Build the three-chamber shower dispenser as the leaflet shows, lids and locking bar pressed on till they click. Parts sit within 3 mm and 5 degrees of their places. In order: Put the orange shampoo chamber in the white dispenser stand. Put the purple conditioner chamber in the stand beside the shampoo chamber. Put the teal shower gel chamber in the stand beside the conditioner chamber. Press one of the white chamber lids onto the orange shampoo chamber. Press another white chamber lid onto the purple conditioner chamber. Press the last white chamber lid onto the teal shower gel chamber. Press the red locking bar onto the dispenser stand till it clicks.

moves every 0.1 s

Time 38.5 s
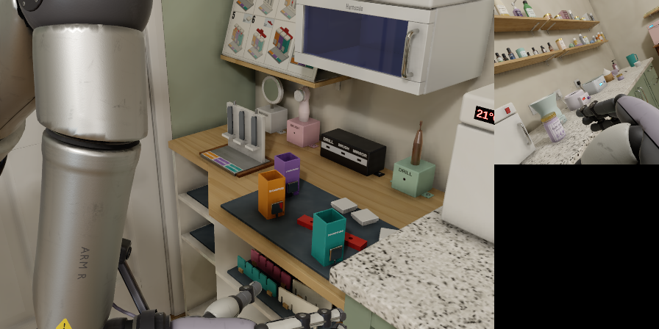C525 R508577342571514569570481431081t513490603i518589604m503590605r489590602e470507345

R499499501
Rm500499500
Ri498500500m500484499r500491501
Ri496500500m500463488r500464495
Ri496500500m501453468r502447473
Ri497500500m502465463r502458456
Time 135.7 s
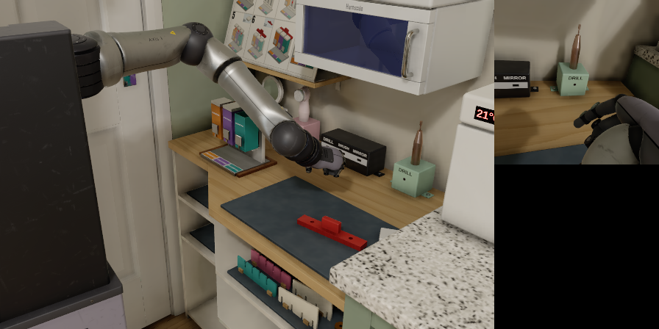C525 R544627511501577563600499500039t513504605i513575605m505536562r492534555e469554521

R542523442502515500500
R542523442502515500500
R542523442502515500500
R542522442501514500500
R541522444501514500500
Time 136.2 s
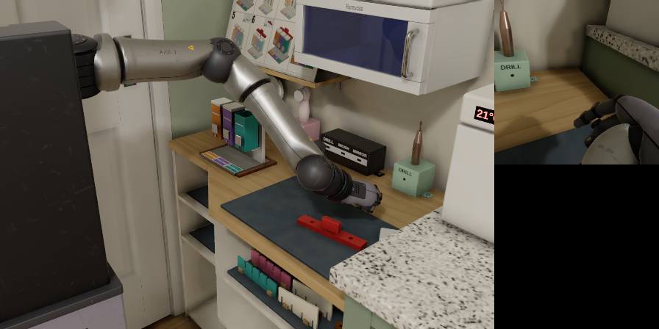C525 R561636489512576564598500481039t513504604i513575605m505536562r492534555e484558500

R538520447501513500500
R532517455501512500500
R524513465501509500500
R514507478500506499500
R507503489
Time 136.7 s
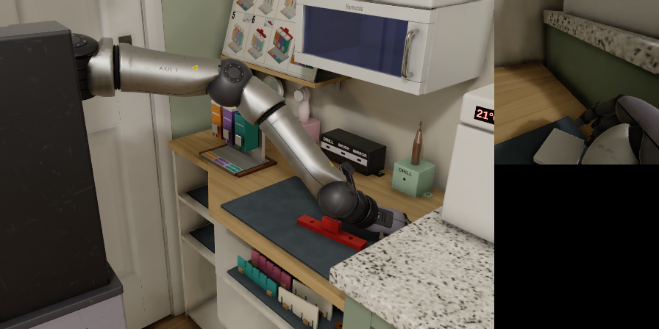C525 R572642474520575563595501469039t513504604i513575605m505536562r492534555e489564480

hold
R500499499500501500500
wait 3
R498499501
R499501502
R500503503
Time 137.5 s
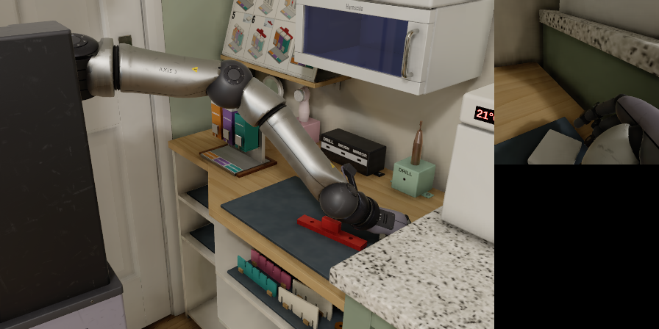C525 R572643474521575563595500468039t513504604i513575605m505536562r492534555e489564479

R502504503
R502505504
R502505504
R501505504
R501506503
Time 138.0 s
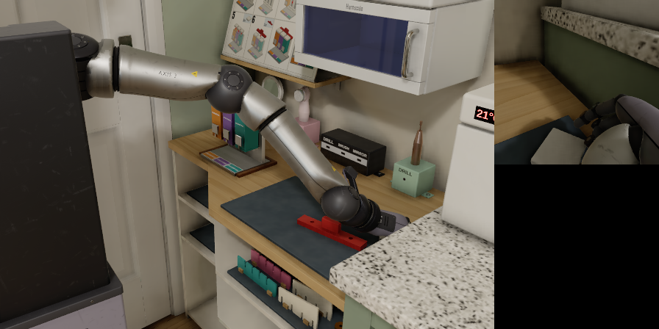C525 R574645475521575563595500468039t513504604i513575605m505536562r492534555e489566478

R500506503
R500506503
R499506503
R499505502
hold
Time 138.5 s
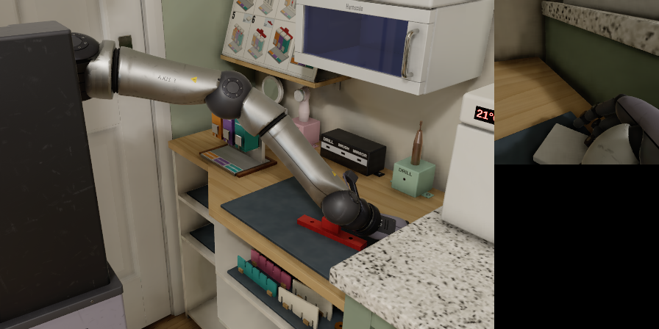C525 R574648476521575563595500468039t513504604i513575605m505536562r492534555e489569476

hold
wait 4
R498498501
hold
hold
hold
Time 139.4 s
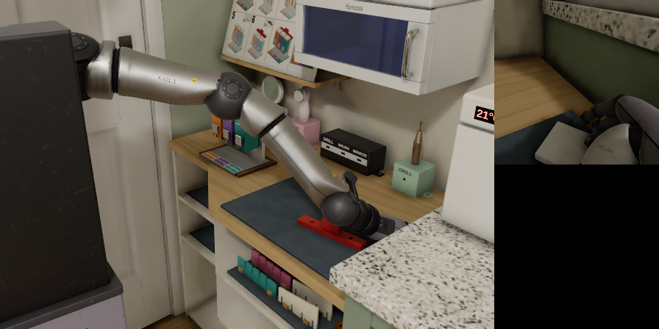C525 R574648476521575563595500468039t513504604i513575605m505536562r492534555e489569476

Rt500501500i500499500
Rt500505500i500495500
hold
Rt500504500i500495500
Rt500504500i500495500
Ri500495500
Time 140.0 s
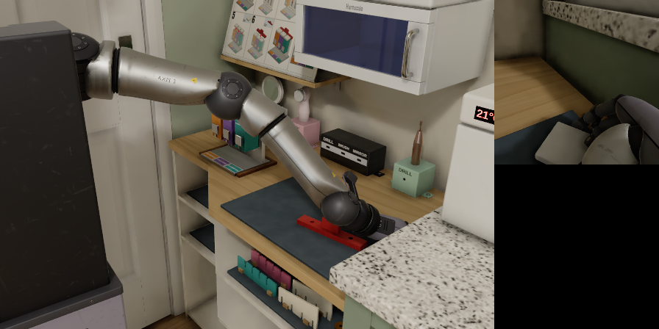C525 R574648476521575563595500468029t513510605i513567605m505536562r492534555e489569476

Rt500504500i500495500
Rt500501500i500499500
Rt501509499i501491499m500500499r500500499
Rt501518497i502482496m500500497r500500497
Rt501523496i502477495
R499493501500498499500m500500497
R499483501500494499500t502524495i503477494m500500497r500500498
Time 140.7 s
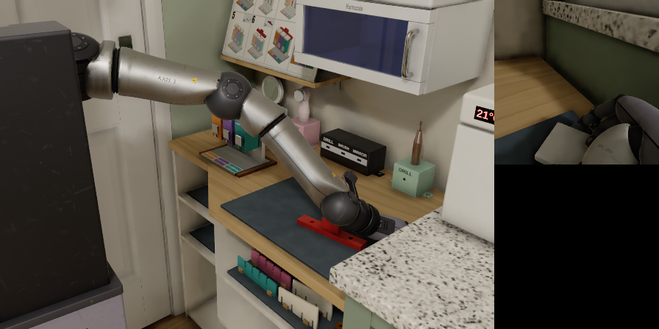C525 R574648476521575563595500468026t512512604i512564605m505537559r492534553e489569476

R495471506500490499500i503477494r500500498
R488460514500485500500m500500497r500500498
R478459526500484500500
R467463539500484500500m500500497r500500498
R460471549500486500500
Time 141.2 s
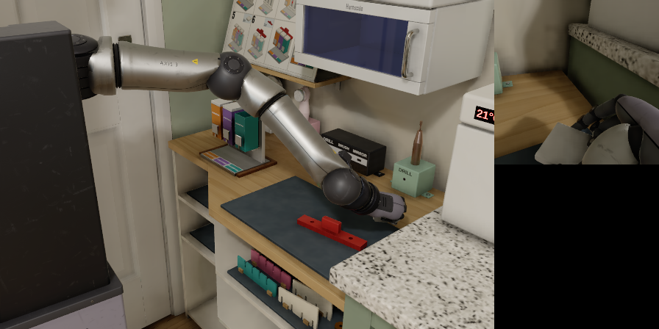C525 R569635483511575565599500484026t513512605i513564605m506537555r492534550e489561486

R455475554500486500500
R454478556500487500500m500501499r500501498
R454478556500487500500
R454478556500487500500
R454478556500487500500e462494551
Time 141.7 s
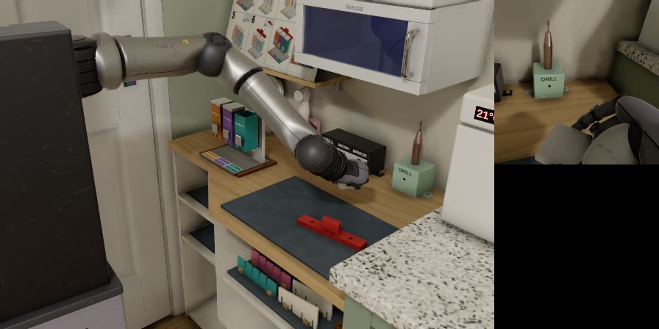C525 R553627504500575566600500501027t513512605i513564605m505537553r492535547e478557510

R453478556500487500500r500501500e461494545
R454478557501487500500e458491542
R454477557501487500500e455493539
R454477557501487500500
R454478556500487500500
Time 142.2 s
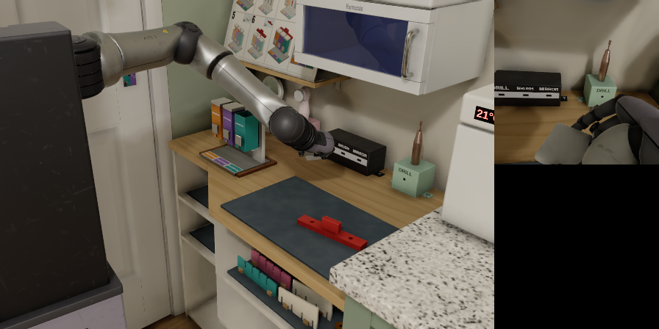C525 R535619525489575565598500518027t513512605i513564605m505538553r492536547e462555527

R454478556500487501500
R454478556500487501500
R454478557500487500500
R454478557501487500500
R454479556501487500500
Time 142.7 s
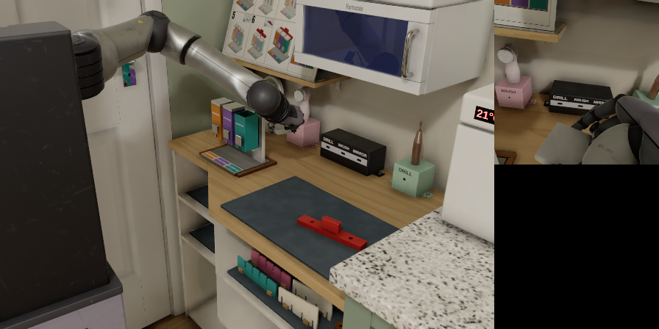C525 R518611547478575562594500534027t513512605i513564605m505538553r492536547e444550536

R456483554500486500500e459491510
R458488552500485500500e466495507
R462494547500484500500e473500505
R467500541500484500500
R473503533500486500500
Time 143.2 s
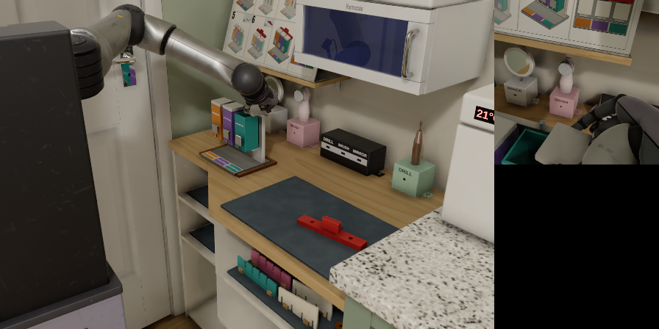C525 R503607567466575556586500551027t513512605i513564605m505538553r492536547e431548539

R479504525500489500500
R486502517501493500500
R492501509501496500500
hold
hold
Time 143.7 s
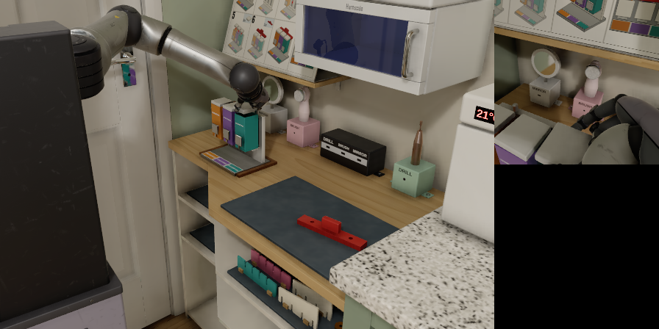C525 R497608574460575553580500560027t513512605i513564605m505538553r492536547e429548540

R499499499
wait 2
R500500499
R501502499499499500500
R502504499
R501505498
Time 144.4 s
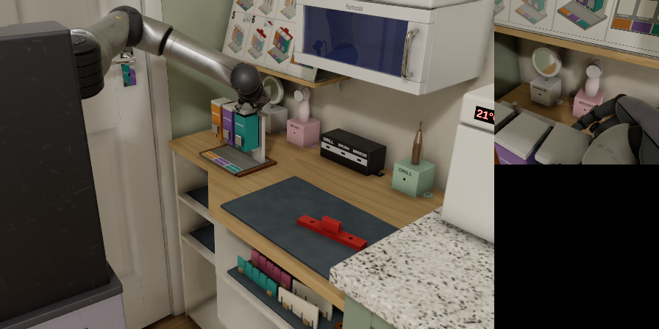C525 R498609574460575552579500561027t513512605i513564605m505538553r492536547e430548540

R501505498500499500500
R500505499
R499504499
hold
hold
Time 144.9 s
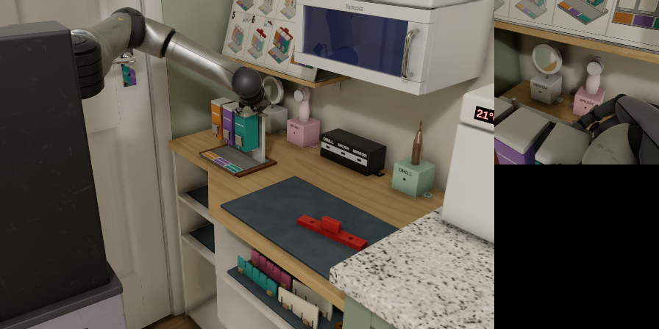C525 R498611573459575552579500561027t513512605i513565605m505538553r492536547e431549540

hold
R499499499
R499500499
R499503499
R499505499
R499507499
R499508500
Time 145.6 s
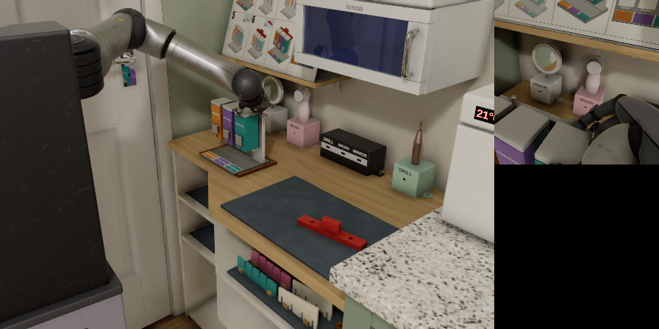C525 R498612573460575553579500561026t514512604i513565605m505538553r492536547e431550540

R499510500
R499511500
R499512500t499524495m500500499
R499500501
Rt499523495
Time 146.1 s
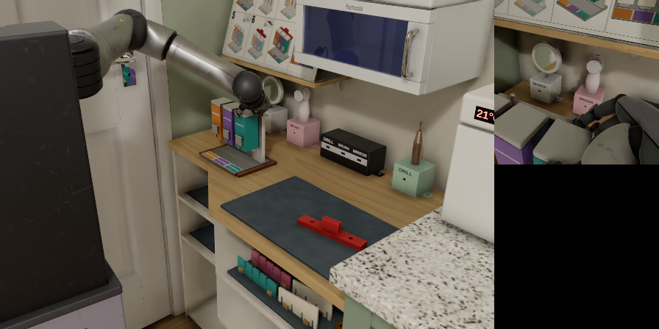C525 R498612573460575553579499561026t516512604i514565605m505538552r492536547e432550539

hold
hold
hold
hold
R499499500
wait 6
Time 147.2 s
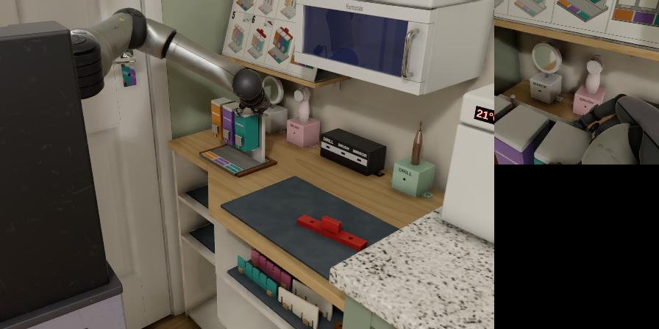C525 R498612573459575552579500561027t514512604i513565605m505537552r492536547e432550539

hold
Rt501520496i502480496
Rt501509499i501491499
Rt500499500i500501500
Rt500498500i500502500
Rt500497500i500503500
Rt500496500i500503500
Rt499496500i500504500m500499504r500499503
Rt499498500m500499505r500498505
Rt499500500i500501500m500500505r500498505
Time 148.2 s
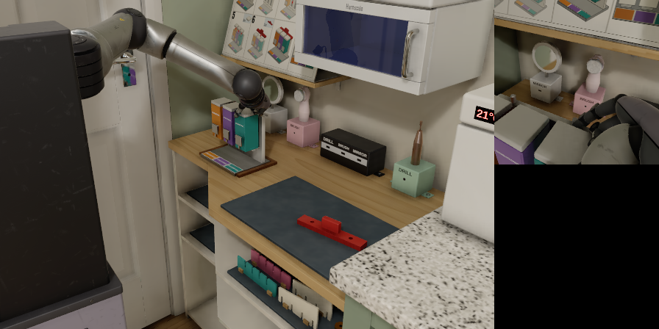C525 R498612573459575552579500561034t514507605i513570605m505536555r492534550e431550539

Rt499501500i500501500m500500505r500499505
Rm500500505
hold
Ri500501500
Rm500500501r500500501
Ri500502500
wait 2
R500499499
Ri499502500
hold
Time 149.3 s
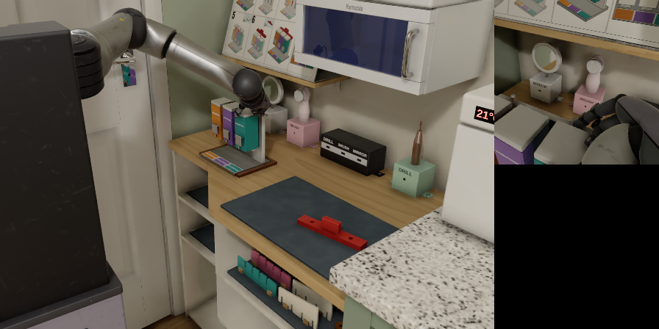C525 R498612573459575552579500561034t513507605i513571605m505536562r492533556e432550539

hold
R499490498
R499483495
R505481482499499500500
R514487465498498499500i501500500
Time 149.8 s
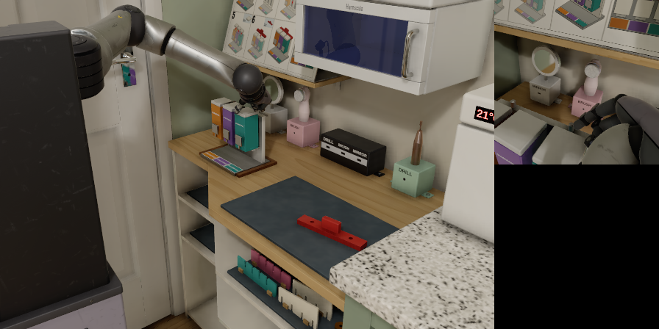C525 R499608571459575552579500562035t513507605i512572605m505536562r492533556e431548539

R523499450498498499500i501499500
R530510441498497498500e542515491
R532518436498497498500
R533521434498496498500
R533522434498496498500
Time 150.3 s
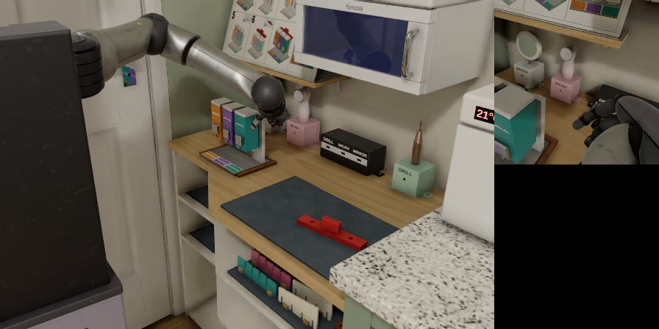C525 R510613548459578548576500565034t513507605i513571605m505536562r492533556e445552536

R533522434498496498500
R534523433497497497500
R534523434497497497500
R533523434497497497500
R533523434497497497500
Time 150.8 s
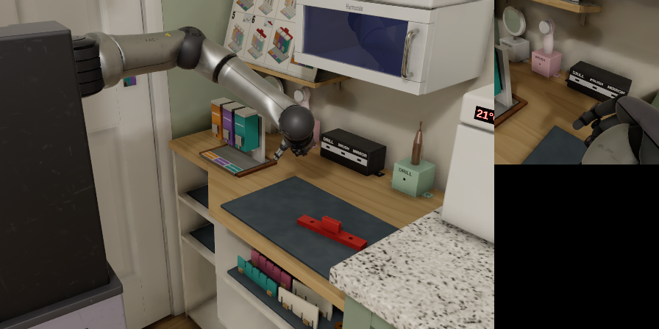C525 R523622523459580543573500568034t513507605i513571605m505536562r492533556e466557524

R534522434497496497500
R534522434
R534522434498496497500
R533522435498497497500
R532521436497497497500
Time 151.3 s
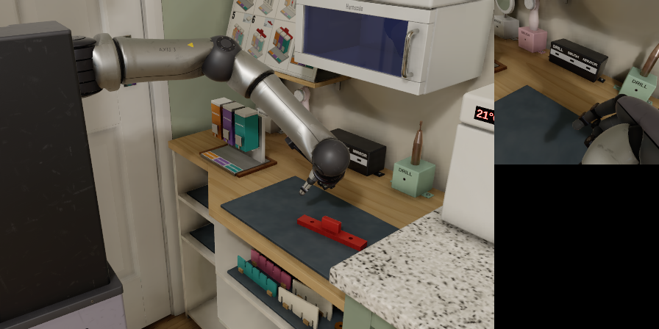C525 R536631498459583539570500572034t513507605i513571605m505536562r492533556e485557499

R530520440497497497500
R525517449
R519513461498498498500
R511508475498499498500
hold
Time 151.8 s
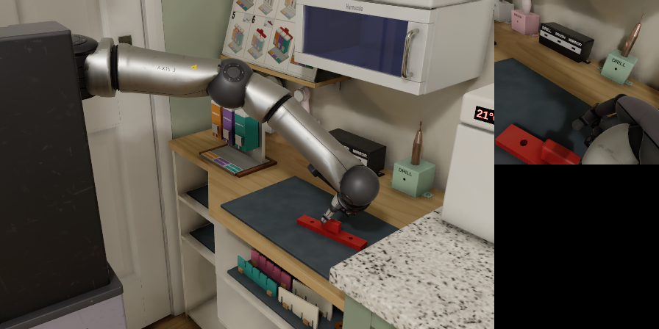C525 R544637481460584536568501574034t513507605i513571605m505536562r492533556e490562474

hold
R499500499
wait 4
R498498501
hold
hold
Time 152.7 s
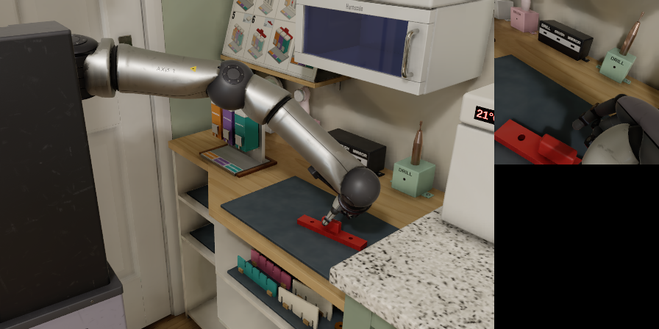C525 R544637481461585535568501574034t513507605i513571605m505536562r492533556e490563473

R498499501
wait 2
R498500502t500508500i500492500
R498502503t500502500i500498500
R498503504t500509499i500491499m500500499r500500499
R499505505t500504500i500495500m499500500r500501500
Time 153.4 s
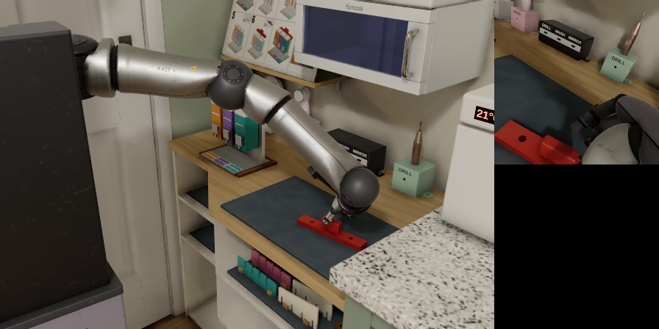C525 R544638481461585535568501574027t513512604i513566605m505536562r492533555e490563473

R499505504i500495500
R498506504t500503500i500497500m500500501
R498506503t500501500
R497506503t500510498i501489498m500500499r500500498
R497506502t499500500i499500500m500501500r500499500
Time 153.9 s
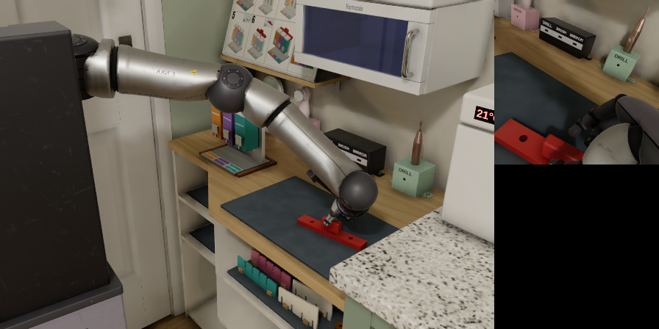C525 R544641483461585536568501574017t513518604i513558605m505536562r492534555e490565473

R497506501t500508499i501493499m500500499r500499499
Rt499498501i499504501m500500501r500500501
R498502501t500498501
hold
hold
